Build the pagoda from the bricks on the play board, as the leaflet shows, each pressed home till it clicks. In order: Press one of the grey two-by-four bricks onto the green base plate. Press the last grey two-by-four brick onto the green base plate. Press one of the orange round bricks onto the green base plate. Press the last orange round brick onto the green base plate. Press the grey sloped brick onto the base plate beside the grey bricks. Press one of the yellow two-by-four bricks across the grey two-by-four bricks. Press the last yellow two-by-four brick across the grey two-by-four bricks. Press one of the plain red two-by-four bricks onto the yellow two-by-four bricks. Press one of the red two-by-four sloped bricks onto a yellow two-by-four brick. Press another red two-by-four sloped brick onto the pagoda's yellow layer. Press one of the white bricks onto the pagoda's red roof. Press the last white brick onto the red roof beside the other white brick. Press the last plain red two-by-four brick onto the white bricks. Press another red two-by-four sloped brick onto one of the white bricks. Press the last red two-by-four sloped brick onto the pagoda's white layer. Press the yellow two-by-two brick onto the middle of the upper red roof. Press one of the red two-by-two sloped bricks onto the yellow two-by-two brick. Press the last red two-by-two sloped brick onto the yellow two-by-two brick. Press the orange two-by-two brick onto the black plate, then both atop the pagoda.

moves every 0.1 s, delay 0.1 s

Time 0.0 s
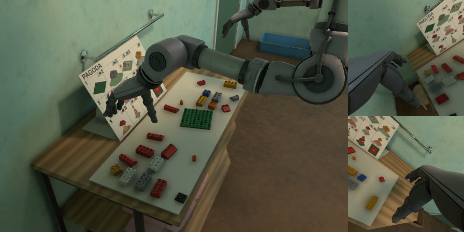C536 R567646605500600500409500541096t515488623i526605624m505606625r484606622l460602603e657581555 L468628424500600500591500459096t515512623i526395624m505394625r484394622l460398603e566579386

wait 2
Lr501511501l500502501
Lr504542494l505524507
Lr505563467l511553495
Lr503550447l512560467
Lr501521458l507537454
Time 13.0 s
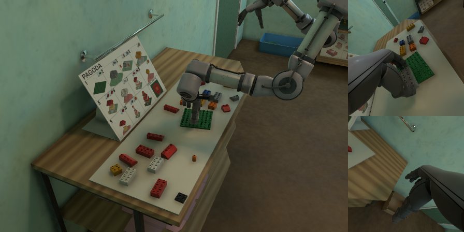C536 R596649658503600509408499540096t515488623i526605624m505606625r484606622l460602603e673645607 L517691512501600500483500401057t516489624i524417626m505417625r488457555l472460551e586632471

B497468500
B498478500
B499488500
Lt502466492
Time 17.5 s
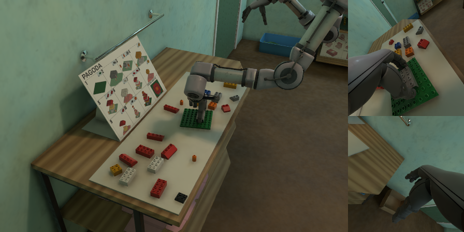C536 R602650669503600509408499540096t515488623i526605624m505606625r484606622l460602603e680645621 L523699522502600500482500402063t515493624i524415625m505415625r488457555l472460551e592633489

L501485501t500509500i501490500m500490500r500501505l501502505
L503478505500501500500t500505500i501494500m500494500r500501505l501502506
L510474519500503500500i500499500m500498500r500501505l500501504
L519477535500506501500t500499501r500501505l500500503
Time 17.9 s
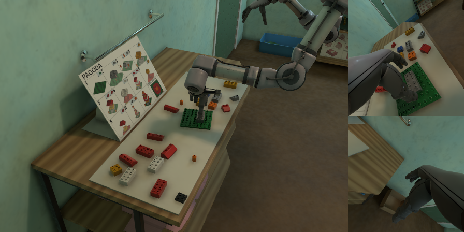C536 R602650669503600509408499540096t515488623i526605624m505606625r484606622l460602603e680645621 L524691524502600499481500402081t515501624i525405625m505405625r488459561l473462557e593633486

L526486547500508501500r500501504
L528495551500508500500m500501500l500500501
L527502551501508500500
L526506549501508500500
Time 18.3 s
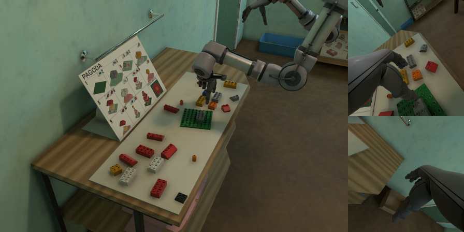C536 R602650669503600509408499540096t515488623i526605624m505606625r484606622l460602603e680645621 L534686543501600499471500404080t515500625i525406625m505406625r489460566l473462559e599638497

L524510544500508500500
L520513537500506500500
L513515524500504500500
L508515514
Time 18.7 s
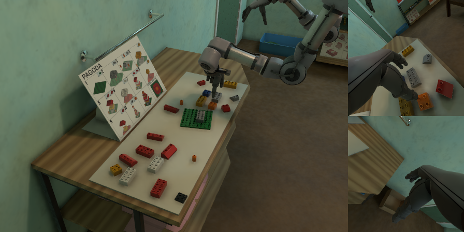C536 R602649669503600509408499540096t515488623i526605624m505606625r484606622l460602603e680645621 L543691560500600500462500408079t515500625i525406625m505406625r489460566l473462559e606642515

L503509506500501500500
L501503502
hold
L500500500
hold
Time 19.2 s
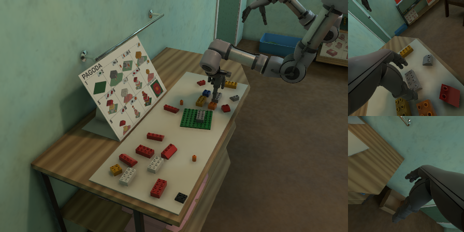C536 R602650669503600509408499540096t515488623i526605624m505606625r484606622l460602603e680645621 L544694562500600500460500408079t515500625i525406625m505406625r489460566l473462559e608642519

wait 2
L500508499t500498500i500503500m500504501
L499515499t500497500i500505500m500505501
L499515499m500505500
L500510500500500501500t499497500i500505500m500505500
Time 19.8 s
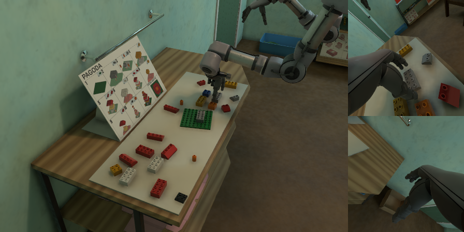C536 R602650669503600509408499540096t515488623i526605624m505606625r484606622l460602603e680645621 L544697562500600500460500408074t516498625i525409625m505409626r489460566l473462559e607642519

L500506500t499497500i500505500m500505500
Li500505500m500505500
Lt500497500i500505500m500505500
Li500505500m500505500
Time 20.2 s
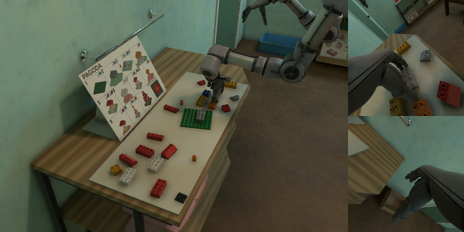C536 R602650669503600509408499540096t515488623i526605624m505606625r484606622l460602603e680645621 L544700562500600500460500408065t515495625i524415625m505415626r489460566l473462559e607642519

Lt500497500i500505500m500505500
Lt500500499i500501500m500501500
Lt501487500i500505500m500505499r500500499l500500499
Lt502473498i499511499m500511497r500500497l500500497
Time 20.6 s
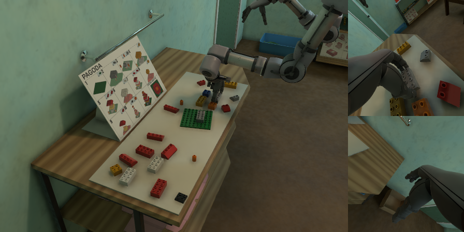C536 R602650669503600509408499540096t515488623i526605624m505606625r484606622l460602603e680645621 L544700562500600500460500408061t515495624i524419625m505419626r489460566l473462559e607642519

Lt502465495i499516498m500515496
Lt502467495m500516496r500500497l500500498
Lt502466494i499518497m500518495r500500497l500500498
L500498500l500500498
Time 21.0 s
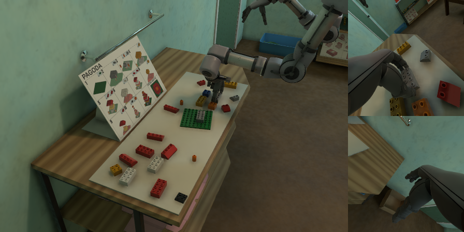C536 R602650669503600509408499540096t515488623i526605624m505606625r484606622l460602603e680645621 L544700562500600500460500408058t514492625i524419626m505419625r489460563l473462556e607642519

L500494500t503466494r500500497l500500498
L499485499
L497475496r500499497l500499498
L486469483500497500500
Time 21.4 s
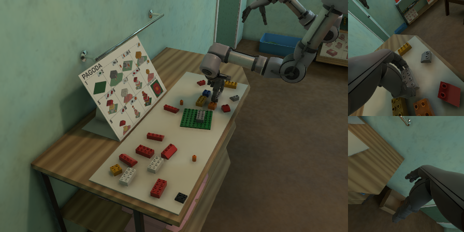C536 R602650669503600509408499540096t515488623i526605624m505606625r484606622l460602603e680645621 L544697562499600500460500408058t514492625i524419625m505420625r489460559l473462554e608642519

L474469468500495500500
L465478457500494500500r500499498l500499498
L463488454500493500500
L462495452500492500500
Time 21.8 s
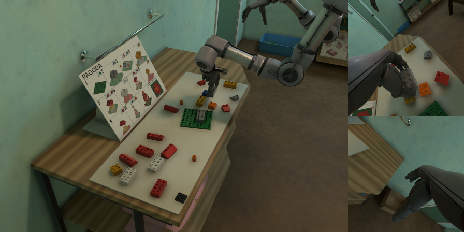C536 R601650669503600509408499540096t515488623i526605624m505606625r484606622l460602603e681645621 L535686551499600500465499406058t514492625i524419625m505420625r488459557l473461552e601640507

L462499452500492500500
L467506459500493501500
L472511466500494501500
L482515476500496501500
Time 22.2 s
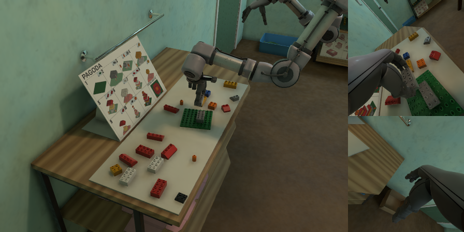C536 R601650669503600509408499540096t515488623i526605624m505606625r484606622l460602603e681645621 L520685532499600500476499403058t514492625i524419625m505420625r488458556l472461551e590633493

L489515485
L495509493
L499503499
hold
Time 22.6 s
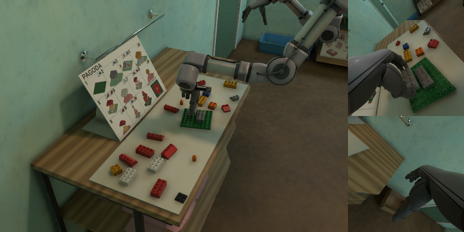C536 R602650669503600509408499540096t515488623i526605624m505606625r484606622l460602603e680645621 L514690525499600500479500402058t514492625i524419625m505420625r488458556l472461551e585630492

Lt505466493r500499500l500499500
L500500500
hold
hold
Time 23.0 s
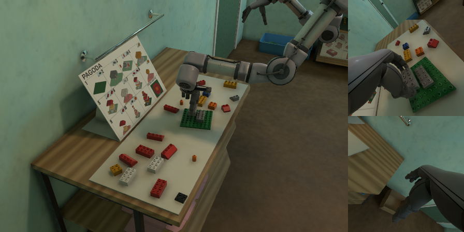C536 R602650669503600509408499540096t515488623i526605624m505606625r484606622l460602603e680645621 L514691525498600500479499402058t516492624i524419625m505420625r488457556l472460551e585630492

hold
L499503499500499498500t502466494m500517496
L499507499500498496500
L499511500
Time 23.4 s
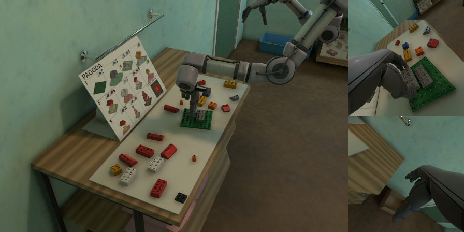C536 R602650669503600509408499540096t515488623i526605624m505606625r484606622l460602603e680645621 L514692524500600500480500402058t516492624i524419625m505420625r488457556l472460551e585630492

L500512500
L502512499
L502509499
L501506500
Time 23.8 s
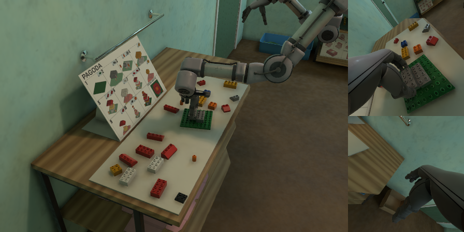C536 R602650669503600509408499540096t515488623i526605624m505606625r484606622l460602603e680645621 L515696524502600500481500402058t515492624i524419625m505420625r488457556l472460551e583629494

L501503500
L501502500
L501503500
hold
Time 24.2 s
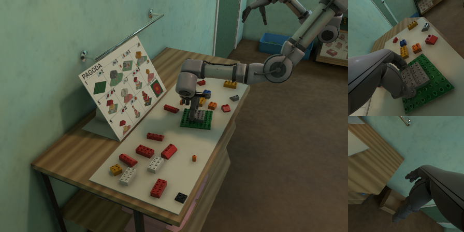C536 R602650669503600509408499540096t515488623i526605624m505606625r484606622l460602603e680645621 L515698524502600500481500402058t515492624i524419625m505420625r488457556l472460551e583630495

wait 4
L501504500
L502506500
L503509500
L504512499500500499500
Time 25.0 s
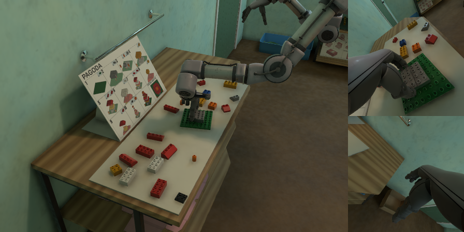C536 R601650669503600509408499540096t515488623i526605624m505606625r484606622l460602603e680645621 L515698524501600500481500402058t515492624i524420625m505420625r488457556l472460551e584630495

L505513499
L505512499
L506512499
hold
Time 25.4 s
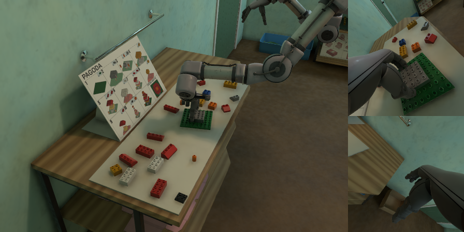C536 R601650669503600509408499540096t515488623i526605624m505606625r484606622l460602603e681645621 L515699524501600500481500402057t515493624i523420625m505420625r488457556l472460551e583630495

hold
L504509499t501482499i499509499m500509499
L503506500t500499500i500500501m500501500
L502503500t500501500i500499500m500499500
L501501500
L500498499t500499500i500499500m500499500
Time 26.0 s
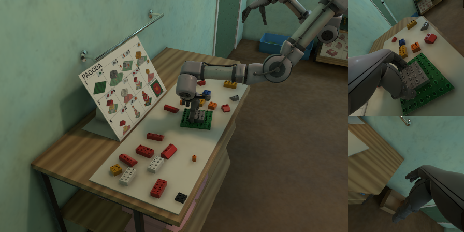C536 R601650669503600509408499540096t515488623i526605624m505606625r484606622l460602603e680645621 L515700524502600500481500402061t514495624i524419626m505420625r488457556l472460551e583630496

L499497500500500501500t501500500i500499500m500499500
L499495500t501503500i501495500m500495500
L499493500t501506500i501492500m500490500r500502505l500501504
L500486500t500507500i501490500m500489500r500503506l501503505
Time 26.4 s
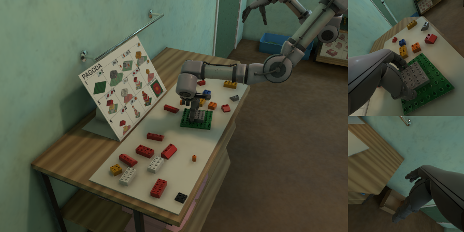C536 R602649669503600509408499540096t515488623i526605624m505606625r484606622l460602603e680645621 L515698524501600500481500402064t515496624i524417625m505417625r488457556l472460551e584630495

L500481500t500503500r500503507l501502506
L501487500r500501505l500501504
Lt500498500r500500504l500500503
L500500500i500499500l500500502
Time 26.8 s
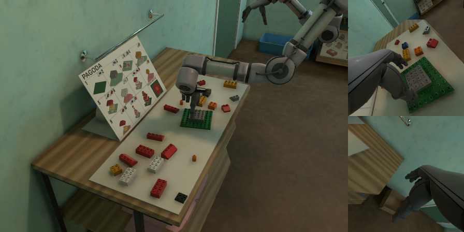C536 R602650669503600509408499540096t515488623i526605624m505606625r484606622l460602603e680645621 L515692524501600500481500402080t515502624i525407625m505407625r489460564l473462557e585630492

hold
hold
hold
L496492508500495500500t500494500i500504500m500504500
L491485519500489500500t500491501i499507500m500508501
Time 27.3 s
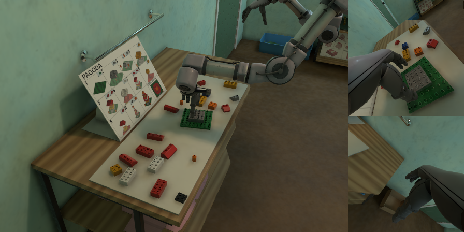C536 R602650669503600509408499540096t515488623i526605624m505606625r484606622l460602603e680645621 L515692524501600500481500402079t515501624i525406625m505406625r489460566l473462559e585630492

L484486536500479500500t500488500i499510500m500510500
L479494548500472500500t500489500i499510500m500511500
L479503550500472501500t500489500i499510500m500511500
L482511542500476501500t500490500i499511500m500511500
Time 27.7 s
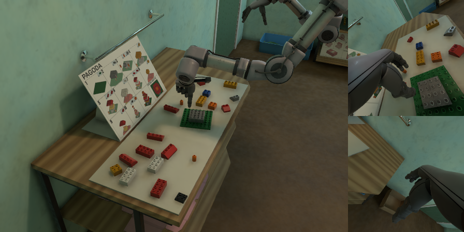C536 R602650669503600509408499540096t515488623i526605624m505606625r484606622l460602603e680645621 L509688537502600500508500400056t515488624i524417625m505417625r489460566l473462559e586632499

L487516530500482501500t500495500i499507500m500503500
L492516518500489501500t500494499m500503499r500500499
L497511508500495501500t500502500i500501500m500501500r500500501
L499505503500498501500t500499500i500503500m500504500r500500501
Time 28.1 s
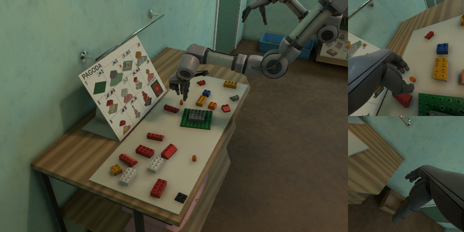C536 R602649669503600509408499540096t515488623i526605624m505606625r484606622l460602603e680645621 L503693550501600500533500406038t515479624i523427625m505426625r489460566l473462559e586633511

Lt500499500i500502500m500501500
Lt501485497i499508498m500506498r500500498l500500499
Lt499500500i500501500m500501500r500500499l500500501
Lt500502501m500499501
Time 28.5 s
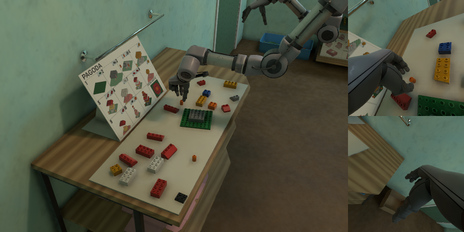C536 R602650669503600509408499540096t515488623i526605624m505606625r484606622l460602603e680645621 L503694551500600500535500406030t516475624i523430625m505429624r489460566l473462559e586633512

Lt500495500i500503500m500502500r500500499l500500499
Lt500501500i500499500m500500501r500500501l500500499
Ll500501500
Lt500505501l500500501
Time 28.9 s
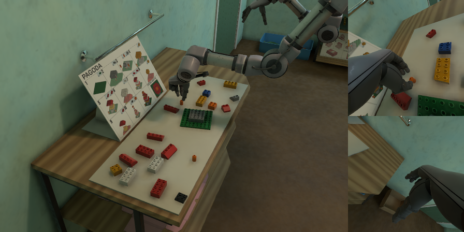C536 R602650669503600509408499540096t515488623i526605624m505606625r484606622l460602603e680645621 L503694551500600500535500406025t515472624i522433625m505431625r489460565l473462559e586634512

L500501500t500500501i500501500m500502500
L500509500t500495500i499505500m500506499
L500516500t500491500i499509500m500509500
L501516500499500500500t500489500i499510500m500510500
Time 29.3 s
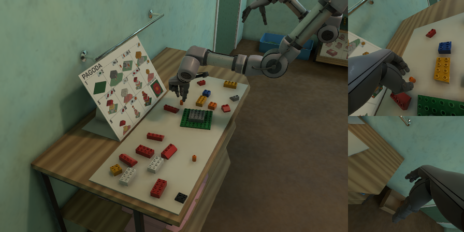C536 R602650669503600509408499540096t515488623i526605624m505606625r484606622l460602603e680645621 L503695551500600500535500406027t515474624i522432625m505432625r489460566l473462560e586633513

L501511500t500496499i500501499m500502499
L500505500t501486496i500506498m500507497r500500498l500500498
Lt500501500i500499500m500503500r500499500l500500499
Lt501493498i500504499m500504499r500500499
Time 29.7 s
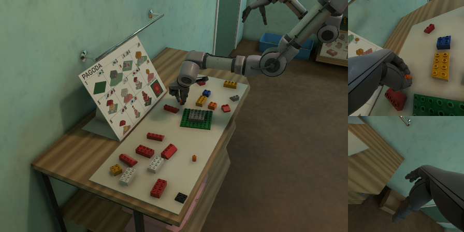C536 R602650669503600509408499540096t515488623i526605624m505606625r484606622l460602603e680645621 L503700551500600500535499406010t515465623i522439624m505440624r489460566l473462559e585633514

Lt502481493i499510497m500509496r500500497l500500498
Lt503475490i499512496m500511495r500500497
Lt502482493i499509497m500508496r500500497l500500498
Li499510497m500509496r500500497l500500498
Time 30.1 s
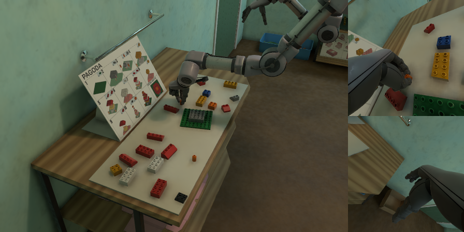C536 R602650669503600509408499540096t515488623i526605624m505606625r484606622l460602603e680645621 L503700551500600500535499406007t515463623i522440625m505442624r489460563l473462557e585633514

Ll500500498
Lt501483494r500500497l500500498
L500499500
L500495499t501484494i499509497m500508496r500499497l500499498
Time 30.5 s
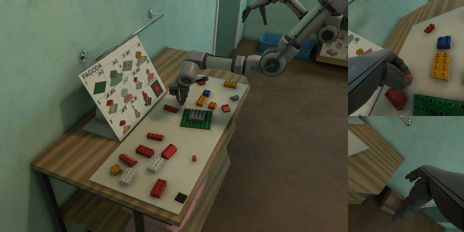C536 R602650669503600509408499540096t515488623i526605624m505606625r484606622l460602603e680645621 L503700551500600500535499406007t515463623i522440625m505442625r489460560l473462555e585633514

L501486499
L503478496500497500500t502484494i499508497l500499498
L510473483501488500500r500499499
L519473467501479500500t502483493i499509496l500499499
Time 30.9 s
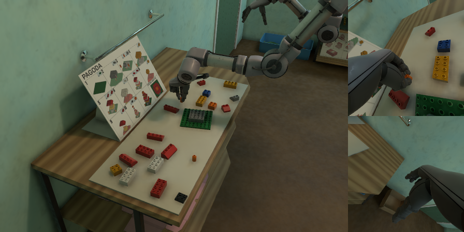C536 R601650669503600509408499540096t515488623i526605624m505606625r484606622l460602603e680645621 L503695550500600499536499407007t515463624i522441625m505442625r488459557l473461553e588634512

L526478457500473500500t502482493r500498499l500499499
L529483454500470500500
L529491454501469500500t502481492i499510496m500510495l500499499
L529498453501469500500t502480492i499511496
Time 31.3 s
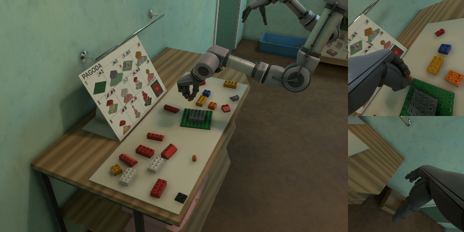C536 R602650669503600509408499540096t515488623i526605624m505606625r484606622l460602603e681645621 L513685535500600500566500425007t515463623i522440624m505442625r488457556l472460551e605640495

L529503452500469501500
L529506453500469501500
L525513460500473500500
L518520470500480500500
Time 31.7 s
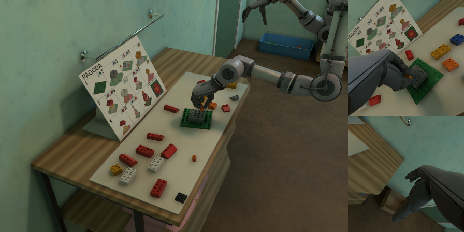C536 R602650669503600509408499540096t515488623i526605624m505606625r484606622l460602603e681645621 L525685516499600501592501461007t515463623i522440624m505442624r488457556l472460551e624638477

L511522481500487500500
L506519490499493500500
L502511496
L501504499
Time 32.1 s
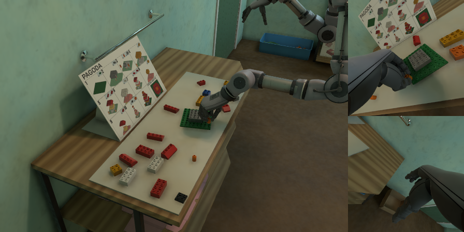C536 R602650669503600509408499540096t515488623i526605624m505606625r484606622l460602603e681645621 L531693507499600501598501482007t515463623i522440624m505442624r488457556l472460551e632637475

hold
hold
hold
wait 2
L500505501500500501500
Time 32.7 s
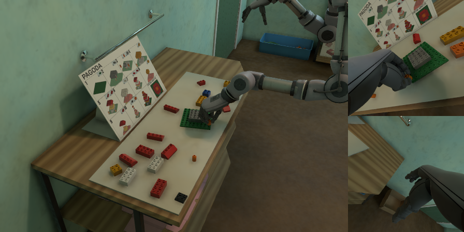C536 R602650669503600509408499540096t515488623i526605624m505606625r484606622l460602603e680645621 L531694506499600500598501482007t515463623i522440624m505442624r488457556l472460551e632637476

L499509501500500502500
L500509501
L500505500
L500503500
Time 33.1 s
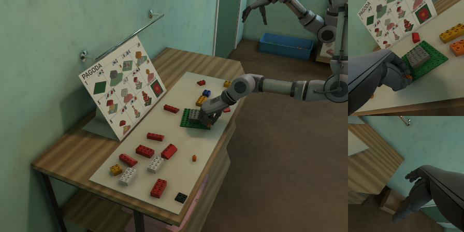C536 R602650669503600509408499540096t515488623i526605624m505606625r484606622l460602603e680645621 L531697507497600500598503482007t515463623i522440624m505442624r488457556l472460551e633638477

L500503500
hold
hold
hold
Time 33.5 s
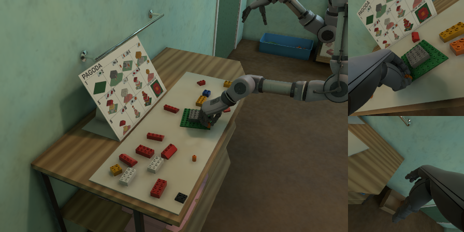C536 R602650669503600509408499540096t515488623i526605624m505606625r484606622l460602603e680645621 L531698507497600500598503482007t515463623i522440624m505442624r488457556l472460551e633638478

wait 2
L501502500499500500500
L501503500
L501504500
L501504500
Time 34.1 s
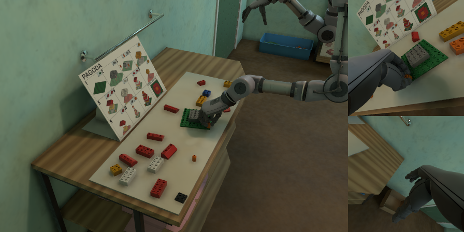C536 R601650669503600509408499540096t515488623i526605624m505606625r484606622l460602603e680645621 L531698507497600499598503482007t515463623i522440624m505442624r488457556l472460551e633638478

L502504500
L502504500
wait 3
L501503500t501490497i500506499m500505498
L501502500t501500500i500501500m500501500
L500501500t500501500i500499500m500499500
L500501500500500500500
L500500500t500500499i500499500m500499500
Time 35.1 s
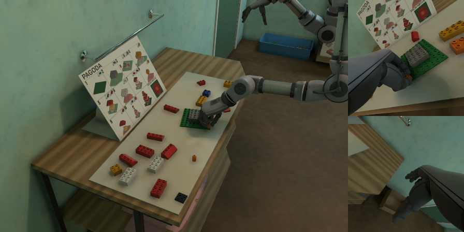C536 R601650669503600509408499540096t515488623i526605624m505606625r484606622l460602603e680645621 L531699507497600499598503482010t515465624i522439625m505441625r488457556l472460551e633639479

L500499500t500501500i500499500m500499500
L500497500t500505500i500495500m500494500
L500493500t500511500i501490500m500489500r500502504l500501504
L499484498500499501500t500509500m500491500r500501505
L497477492500497500500t500506501i500496501r500501505l500501504
